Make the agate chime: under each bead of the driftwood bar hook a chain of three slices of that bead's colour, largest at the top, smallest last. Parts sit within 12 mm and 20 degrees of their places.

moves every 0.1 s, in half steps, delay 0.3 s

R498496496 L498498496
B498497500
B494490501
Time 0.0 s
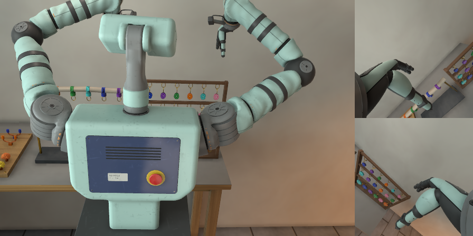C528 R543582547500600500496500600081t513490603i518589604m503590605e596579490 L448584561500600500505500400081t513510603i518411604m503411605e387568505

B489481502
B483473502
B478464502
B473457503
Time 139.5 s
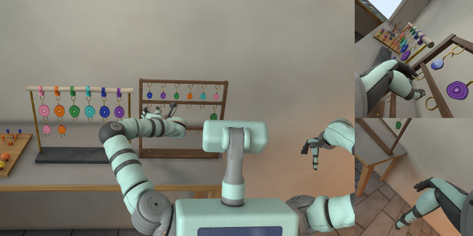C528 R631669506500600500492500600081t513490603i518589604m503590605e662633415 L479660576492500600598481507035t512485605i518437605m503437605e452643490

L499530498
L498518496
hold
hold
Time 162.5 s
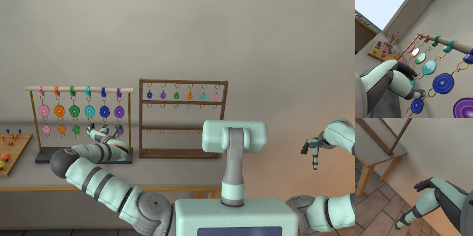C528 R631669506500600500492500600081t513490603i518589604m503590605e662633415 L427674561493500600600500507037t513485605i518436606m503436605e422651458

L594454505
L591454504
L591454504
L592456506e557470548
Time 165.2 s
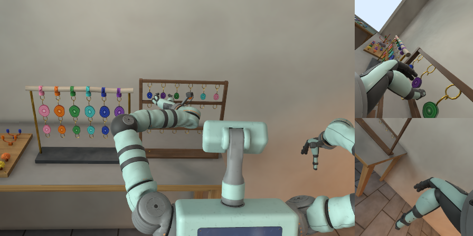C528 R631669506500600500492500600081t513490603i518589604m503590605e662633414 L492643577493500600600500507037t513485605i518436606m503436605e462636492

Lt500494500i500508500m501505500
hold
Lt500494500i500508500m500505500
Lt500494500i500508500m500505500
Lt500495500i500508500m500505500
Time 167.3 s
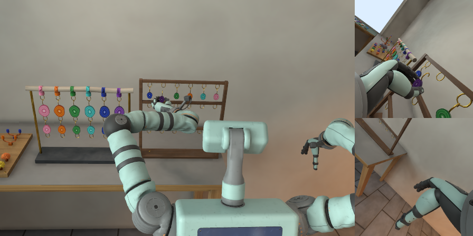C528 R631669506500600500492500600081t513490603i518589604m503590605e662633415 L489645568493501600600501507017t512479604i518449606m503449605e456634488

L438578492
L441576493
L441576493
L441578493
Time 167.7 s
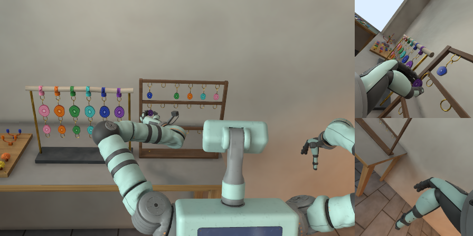C528 R631669506500600500492500600081t513490603i518589604m503590605e662633415 L476661565493500600600500507017t512479604i518449606m503449605e448640485

L440578492
L440578492e482530495
L442576495
L445570498
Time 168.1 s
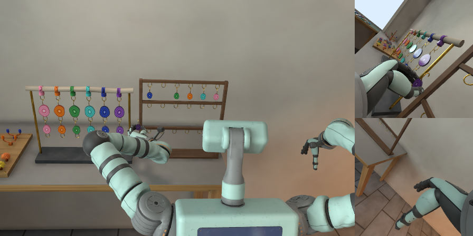C528 R631669506500600500492500600081t513490603i518589604m503590605e662633415 L463679564493501600600500507017t512479604i518449606m503449605e440649483

L450562502
L459550507
L470538511
L483520515
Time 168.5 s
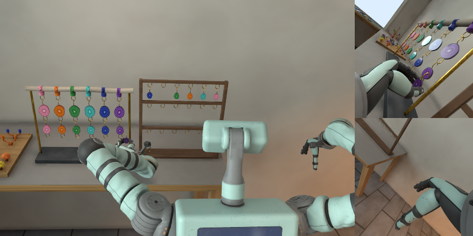C528 R631669506500600500492500600081t513490603i518589604m503590605e662633415 L451696564493501600600500507017t512479604i518449606m503449605e436655482

L492508515
L497502508
L498498501
hold
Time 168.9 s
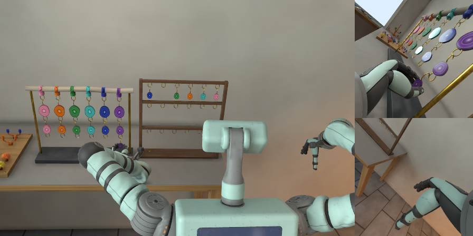C528 R631669506500600500492500600081t513490603i518589604m503590605e662633415 L445704568493500600600500507017t512479604i518449606m503449605e435660483

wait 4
L502496499
hold
hold
hold
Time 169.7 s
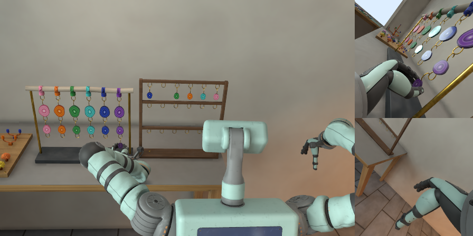C528 R631669506500600500492500600081t513490603i518589604m503590605e662633415 L445704568493501600600500507017t512479604i518449606m503449605e436660484

L495496504502500499500
L493496512
L495498516
L496498515
L499498512t503486497
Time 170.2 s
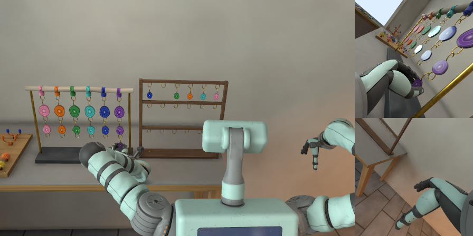C528 R631669506500600500492500600081t513490603i518589604m503590605e662633415 L444704569493500600600500507017t512479604i518449606m503449605e436660484

L500500509
L500506504
L500512500
L499510498
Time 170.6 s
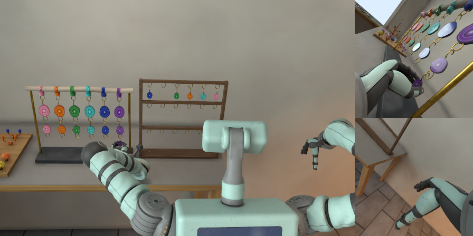C528 R631669506500600500492500600081t513490603i518589604m503590605e662633415 L444705573493500600600500507017t513479604i518449606m503449605e438661486

L499504498
hold
hold
Lt500489497i499508497m500503499
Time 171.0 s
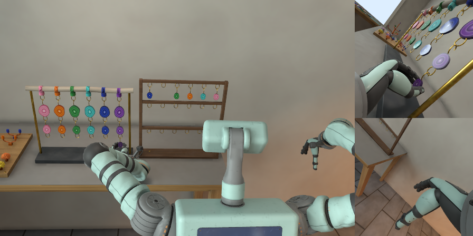C528 R631669506500600500492500600081t513490603i518589604m503590605e662633415 L443707574493500600600500507017t514479605i518449606m503449605e438663487

Lt500496499i500503499m500501500
L500498496t500501500i500499500m500499500
Lt501501500i500499500m500499500
Lt501502500i500498500m500498500
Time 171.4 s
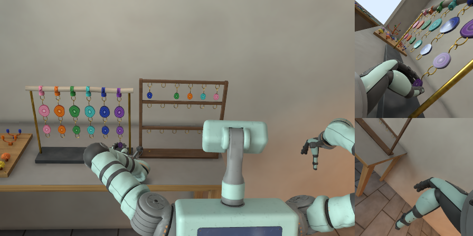C528 R631669506500600500492500600081t513490603i518589604m503590605e662633414 L443707574493500600600500507018t513479605i518449606m503449605e439663487

Lt500502500i500498500m500497500
Lt500505500i500493500m500493500
Lt499503500i500492500m500493500
Lt499500500
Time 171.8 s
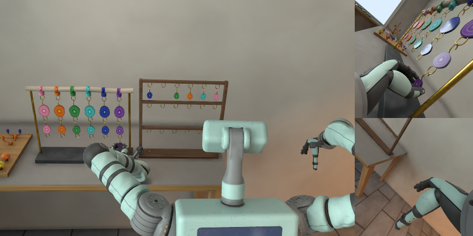C528 R631669506500600500492500600081t513490603i518589604m503590605e662633415 L444708574493500600600500507022t514481605i518447606m503447605e438663487

hold
hold
L500496496
L501496493
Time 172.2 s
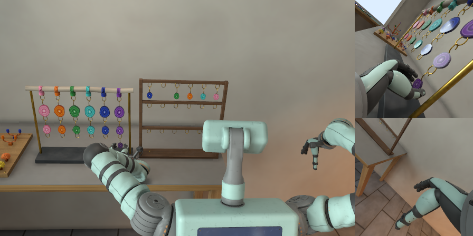C528 R631669506500600500492500600081t513490603i518589604m503590605e662633415 L444708574493500600600500507032t513483605i518439606m503440605e438663487

L500496491
L500496487e504498503
L502496481
L504496476
L508492471
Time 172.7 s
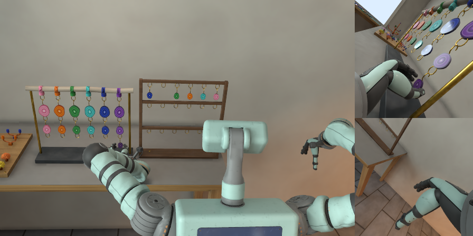C528 R631669506500600500492500600081t513490603i518589604m503590605e662633415 L444707573493500600600500507031t513483605i518438606m503439605e438663486

L511486468
L524472472
L538458481
L553444490
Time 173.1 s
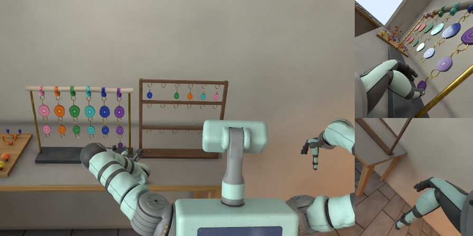C528 R631669506500600500492500600081t513490603i518589604m503590605e662633415 L445707568493500600600500507031t513483605i518438606m503439605e436662485

L564432495
L569428500503498501500
L571426503e534474523
L569428504e538470523
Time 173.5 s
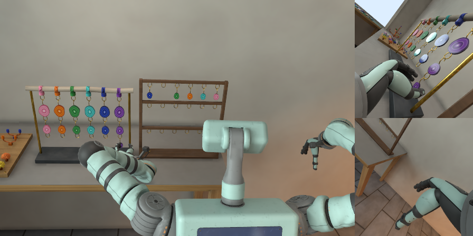C528 R631669506500600500492500600081t513490603i518589604m503590605e662633415 L453699564493500600600500507031t513483605i518438606m503439605e436658483

L569428504e534470519
L568426502e538470519
L568426502
L568426502
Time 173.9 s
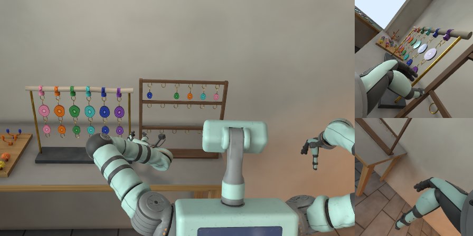C528 R631669506500600500492500600081t513490603i518589604m503590605e662633415 L468683564492500600600500508031t513483605i518438606m503439605e442652487

L568428502
L568428502
L566428503
L562432508
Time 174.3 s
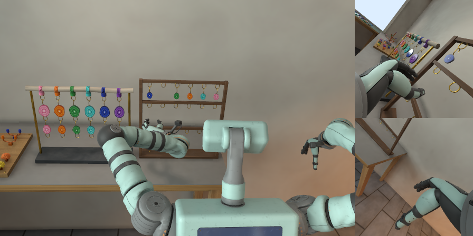C528 R631669506500600500492500600081t513490603i518589604m503590605e662633415 L484667565492499600600500508031t513483605i518438606m503439605e452645491

L554440511
L542452513
L530462516
L518474518
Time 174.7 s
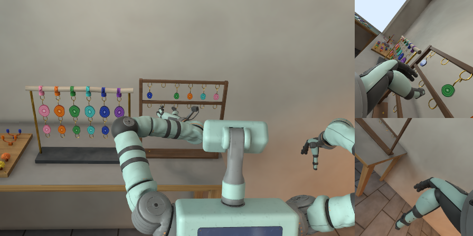C528 R631669506500600500492500600081t513490603i518589604m503590605e662633415 L499652567492500600600500508031t513483605i518438606m503439605e463639494

L506486517
L498494519
L495498518
L496498515
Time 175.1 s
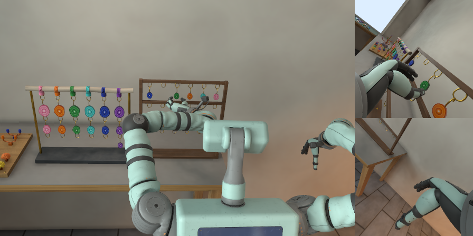C528 R631669506500600500492500600081t513490603i518589604m503590605e662633415 L506644572492500600600500508031t513483605i518438606m503439605e471637496

L497498513
L498498510
L498496505
L498496501
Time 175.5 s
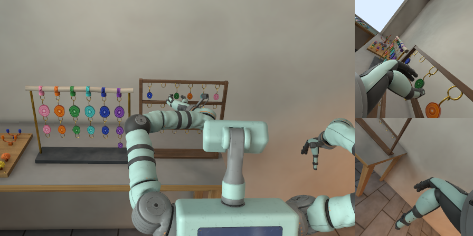C528 R631669506500600500492500600081t513490603i518589604m503590605e662633414 L506643576492499600600500508031t513483605i518438606m503439605e472639497

hold
hold
hold
hold
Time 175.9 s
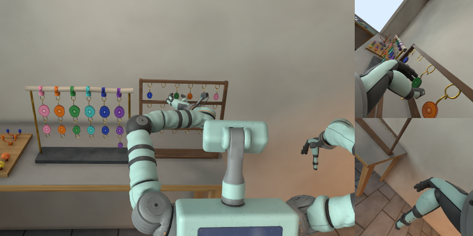C528 R631669506500600500492500600081t513490603i518589604m503590605e662633414 L506643578492499600600500508031t513483605i518438606m503439605e473639498

L496498495
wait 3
L498496496499502498500t500493500i500506500m501505500
L498496496497502499500
Lt500494500i500507500m500505500
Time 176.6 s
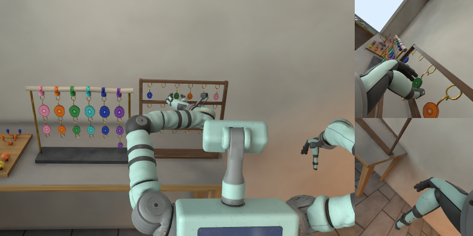C528 R631669506500600500492500600081t513490603i518589604m503590605e662633414 L506644578492499600600500508031t513483605i518438606m503439605e473639498

Lt500495500i500507500m500505500
Lt500500499i500507500m500505500
Lt500497499i500503499m500501499
L496490497t500491498i499505498m500501499
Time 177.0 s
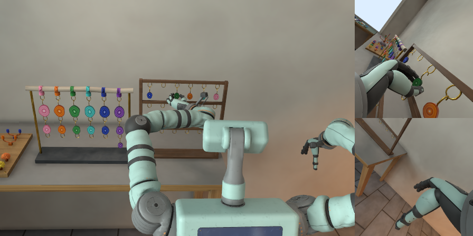C528 R631669506500600500492500600081t513490603i518589604m503590605e662633414 L506643578493500600600500507020t513477605i518445606m503444606e472639497

L498484496t501485496i499507497m500502498
L499482494t501485496i499508497m500504499
L497486490t502485496i500509497m500505498
L497490486t502486496
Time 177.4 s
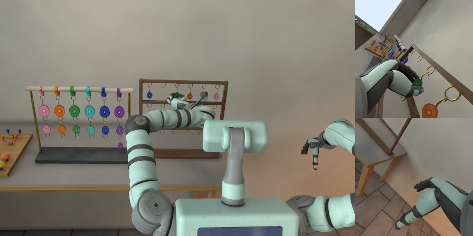C528 R631669506500600500492500600081t513490603i518589604m503590605e662633415 L506642578493501600600500507018t512477605i518447606m503445605e472639497

L498494483
L500496478
L498498474
L495500471
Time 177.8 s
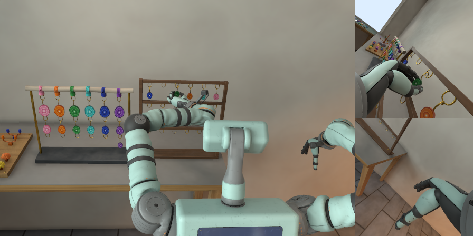C528 R631669506500600500492500600081t513490603i518589604m503590605e662633414 L506640576493501600600500507016t513475604i518447605m503446605e472638496

L486504471
L470514475
L453526476
L432536480e446510482
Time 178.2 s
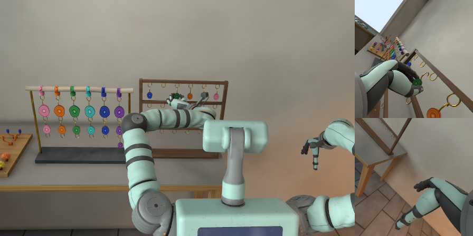C528 R631669506500600500492500600081t513490603i518589604m503590605e662633414 L505641571493500600600500507016t513475604i518447605m503446605e470636495

L417544485
L410548489
L411548490
L411548490
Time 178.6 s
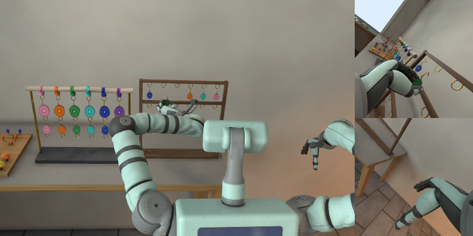C528 R631669506500600500492500600081t513490603i518589604m503590605e662633415 L493648567493500600600500507016t513475604i518447605m503446605e460637491

L411550490
L411548492
L411548492
L413548491
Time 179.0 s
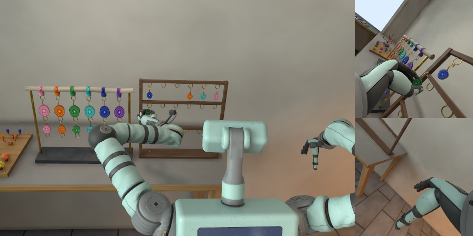C528 R631669506500600500492500600081t513490603i518589604m503590605e662633415 L474659565493500600600500507016t513475604i518447605m503446605e444643485

L412548490e464518462
L411548490e469516464
L413548491e472516467
L413548491
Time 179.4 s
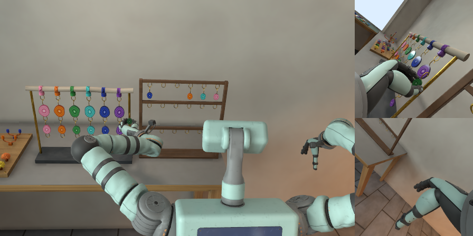C528 R631669506500600500492500600081t513490603i518589604m503590605e662633415 L454671564493500600600500507016t513475604i518447605m503446605e433649476

L412546490
L412548490
L412548490
L413548491
